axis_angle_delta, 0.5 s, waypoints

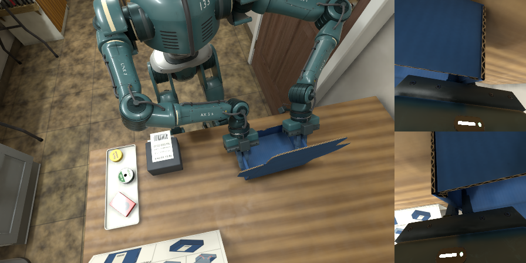R 532 51 848, 64 -6 -77, 8 100 -1, 9. L 544 276 834, 63 -5 -78, 8 100 0, 9. Base. Camera 691 -132 1544, -44 9 -90, 32 94 -6

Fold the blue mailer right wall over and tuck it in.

right position: 0.1 -0.4 0.1; rotation: -0.57 0.82 -0.07 0.2; gripper: 0.8
left position: -0.1 -0.2 0.0; rotation: 0.29 -0.94 -0.20 0.9; gripper: 0.8
base: 0.0 0.0 0.0
